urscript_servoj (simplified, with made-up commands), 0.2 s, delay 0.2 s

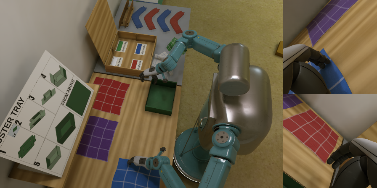R joints 81 41 -75 122 42 -90 75, 509 -141 143, 2 0 -100, 100 -1 2, 62, tips 15 8 124, 21 85 125, 4 85 125. L joints 64 80 -87 125 25 -49 73, 439 345 14, 2 0 -100, -100 -3 -2, 96, tips 14 12 123, 21 -106 124, 4 -106 125. Torso joints 251. Base. Camera 358 618 1256, 13 -50 -85, -97 -25 0
right: servoj([1.4088, 0.7220, -1.3041, 2.1311, 0.7288, -1.5767, 1.3106])
right: rq_move(89)
right: set_thumb([0.015, 0.008, 0.124])
right: set_index([0.021, 0.085, 0.125])
right: set_middle([0.004, 0.085, 0.125])
left: servoj([1.1248, 1.3989, -1.5251, 2.1847, 0.4424, -0.8587, 1.2748])
left: rq_move(0)
left: set_thumb([0.014, 0.012, 0.123])
left: set_index([0.021, -0.106, 0.124])
left: set_middle([0.004, -0.106, 0.125])
set_torso([0.251])
set_base([0.000, 0.000, 0.0000])

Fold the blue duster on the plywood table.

right: servoj([1.4094, 0.7214, -1.3041, 2.1303, 0.7291, -1.5770, 1.3100])
right: rq_move(90)
right: set_index([0.021, 0.086, 0.125])
right: set_middle([0.004, 0.086, 0.125])
left: servoj([1.1195, 1.3289, -1.5134, 2.2045, 0.4241, -0.9429, 1.3108])
left: set_thumb([0.015, 0.012, 0.123])
left: set_middle([0.004, -0.107, 0.125])
set_base([0.000, 0.000, -0.0001])
